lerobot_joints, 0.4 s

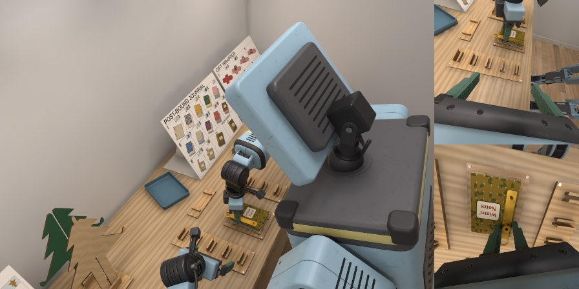R joints 92 35 -99 112 71 -78 -122, 396 -129 48, -1 0 -100, -38 93 1, 24. L joints 46 46 -41 124 -98 71 -36, 367 106 133, 0 -70 -71, -100 0 1, 110. Torso joints 472. Base. Camera 21 598 1056, 40 -66 -64, -89 -46 -7
{"right_j1.pos": 92.1, "right_j2.pos": 34.9, "right_j3.pos": -99.3, "right_j4.pos": 111.6, "right_j5.pos": 71.5, "right_j6.pos": -78.1, "right_j7.pos": -122.5, "right_grip.pos": 22, "left_j1.pos": 45.8, "left_j2.pos": 46.4, "left_j3.pos": -40.7, "left_j4.pos": 124.1, "left_j5.pos": -98.4, "left_j6.pos": 70.5, "left_j7.pos": -35.9, "left_grip.pos": 100, "t1.pos": 471.9, "forward.pos": 0.0, "left.pos": 0.0, "turn_left.pos": 0.0}

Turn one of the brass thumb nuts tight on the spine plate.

{"right_j1.pos": 93.5, "right_j2.pos": 34.6, "right_j3.pos": -101.1, "right_j4.pos": 111.4, "right_j5.pos": 72.2, "right_j6.pos": -77.0, "right_j7.pos": -137.6, "right_grip.pos": 2, "left_j1.pos": 45.8, "left_j2.pos": 46.4, "left_j3.pos": -40.7, "left_j4.pos": 124.0, "left_j5.pos": -98.4, "left_j6.pos": 70.5, "left_j7.pos": -35.9, "left_grip.pos": 100, "t1.pos": 472.4, "forward.pos": 0.0, "left.pos": -0.1, "turn_left.pos": 0.0}
